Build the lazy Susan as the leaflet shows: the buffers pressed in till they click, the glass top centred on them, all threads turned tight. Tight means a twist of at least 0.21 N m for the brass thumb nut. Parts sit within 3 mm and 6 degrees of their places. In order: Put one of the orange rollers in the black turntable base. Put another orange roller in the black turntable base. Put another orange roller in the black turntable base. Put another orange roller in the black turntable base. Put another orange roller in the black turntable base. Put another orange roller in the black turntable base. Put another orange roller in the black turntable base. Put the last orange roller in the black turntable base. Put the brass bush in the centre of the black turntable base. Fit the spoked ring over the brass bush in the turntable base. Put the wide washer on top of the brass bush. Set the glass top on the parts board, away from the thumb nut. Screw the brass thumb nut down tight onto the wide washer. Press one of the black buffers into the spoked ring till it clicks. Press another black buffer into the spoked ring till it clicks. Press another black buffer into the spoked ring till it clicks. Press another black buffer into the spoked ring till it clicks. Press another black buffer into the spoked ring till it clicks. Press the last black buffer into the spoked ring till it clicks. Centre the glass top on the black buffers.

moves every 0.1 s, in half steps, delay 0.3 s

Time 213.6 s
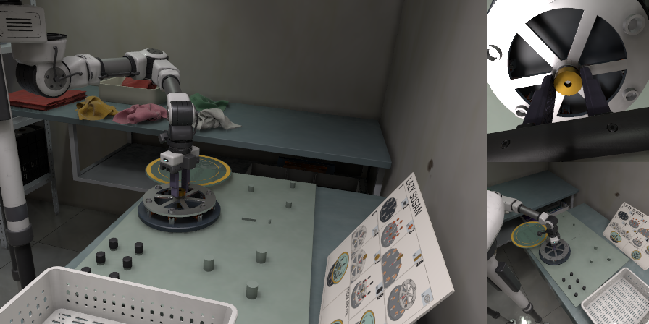C522 R464630506499600500571501571031e429552587

hold
hold
R502502500500500498510
R502502500500500498508
hold
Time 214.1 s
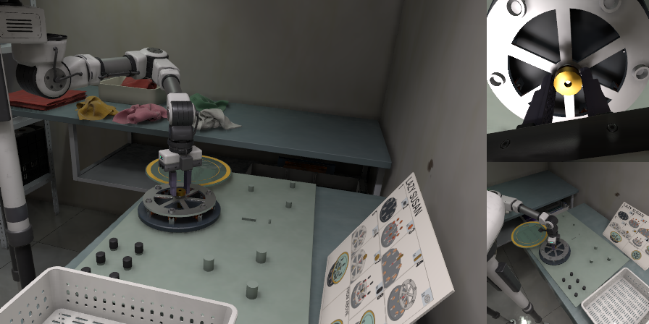C522 R464630506499600500583501556031e430551587

hold
hold
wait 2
R500500498
R500498498500492500500
R500500500500454500500
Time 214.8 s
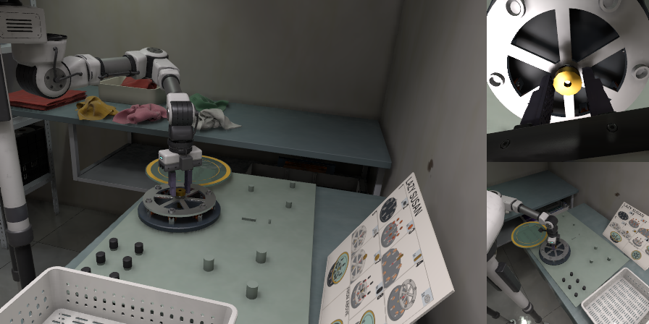C522 R464630506500600500583501556039e429551587

R500500500500412500500
R500500500500392500500e498516502
R500500500500390500500
R500500502500390500500
R500498502500388500500
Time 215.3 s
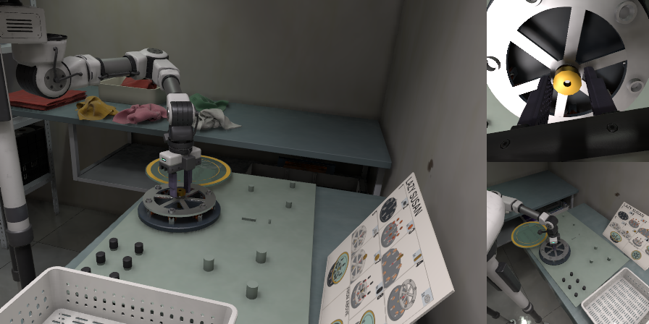C522 R464630506500600500552500585039e429553587

R500500500498388500500
R500500500498388500500
R500500500500390500500e496524504
R500500498500390500500
R500502498500388500500
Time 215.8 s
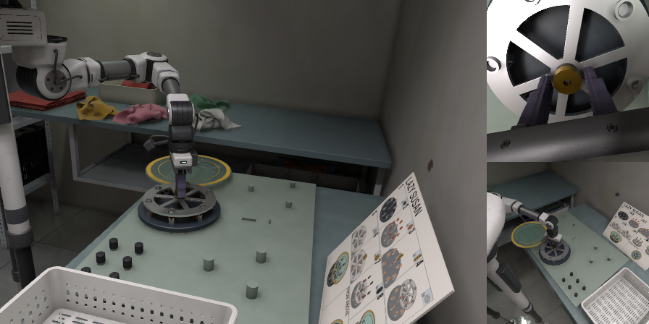C522 R464630506500600500454500589039e429555588

R500502500500388500500
R500500500498388500500
R500500500498390500500
R500500500500390500500e496524502
R500500500500388500500
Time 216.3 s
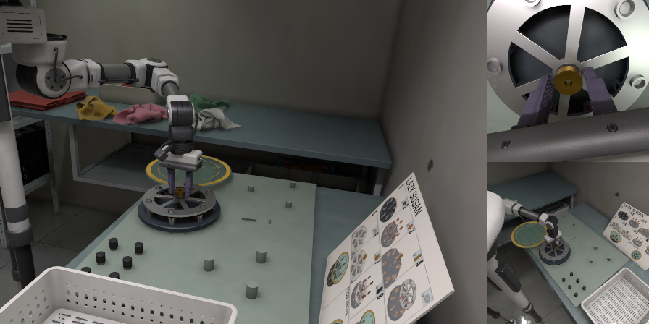C522 R464630506500600500401500516039e428560588

R500500500500388500500
R500500502500388500500
R500500500500388500500
R500500500500390500500
R500500500498390500500e494528498
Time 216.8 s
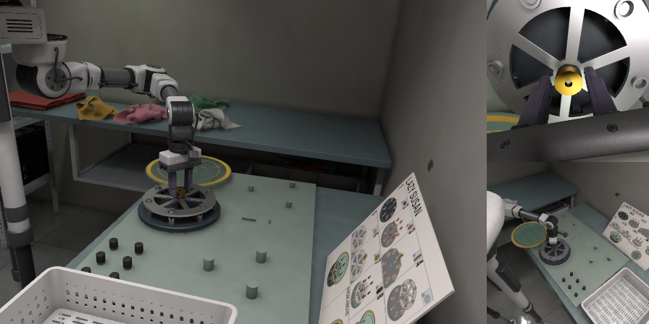C522 R464630506500600500443500418039e427566588

R500500500498388500500
R500500500500388500500
R500500500500390500500
R500500500500390500500e494532496
R500500500500388500500
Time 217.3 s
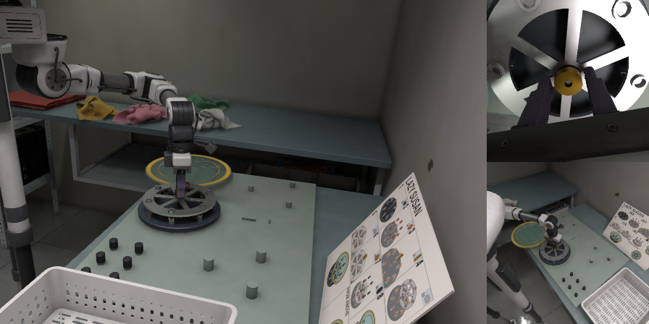C522 R464630506500600499541499409039e426572588

R500500500500388502500
R500500500500396502500
R500500500500434500500
hold
hold
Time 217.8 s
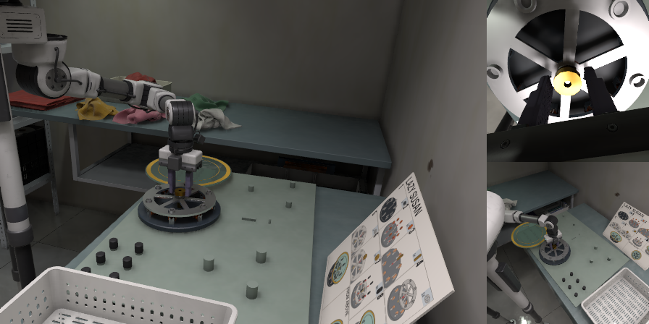C522 R464630506499600500599501488039e425580586

R500500500500500500500
hold
R500500500500500500461
hold
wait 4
R502500500500508500500
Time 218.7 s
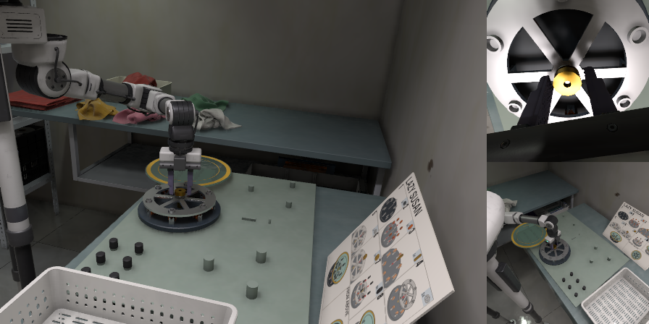C522 R464630506500600500600500507034e424581586

R502500500500546500500
R502500500500586500500
R502500500500606500500e506474504
R502500500500612498500
R500500500500612498500
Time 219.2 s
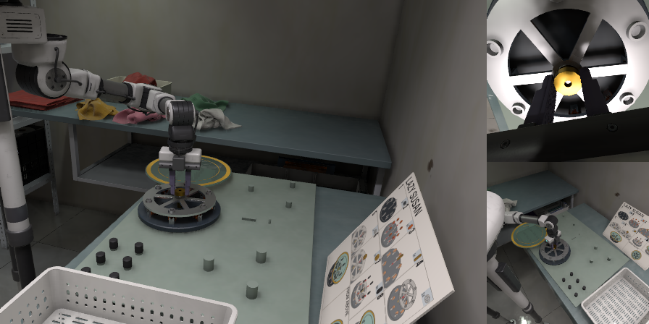C522 R464630506499600500599501485029e425578587

R500500500500612500500
R500500500500612500500e504474504
R500500500500612498500
R500500500500610500500
R500500500500610500500e502484502
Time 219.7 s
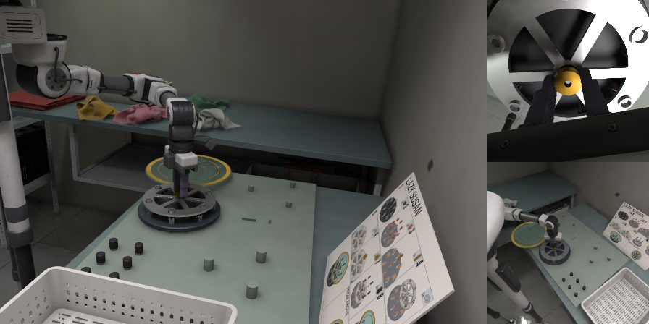C522 R464630506499600500539500408029e426571588

R500500500500610498500
R500500502500612500500
R500500502500612500500
R500500502500610500500
R500500502500610500500e502484500
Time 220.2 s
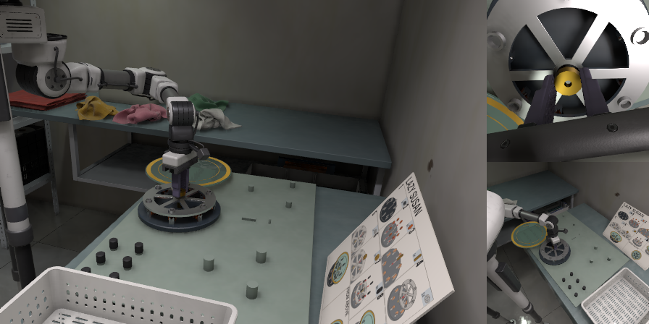C522 R464630506499600500442499419029e428565588

R500500502500612500500
R502500502500612500500
R502500502500612500500
R502500502500610498500
R502500502500610498500e500488500
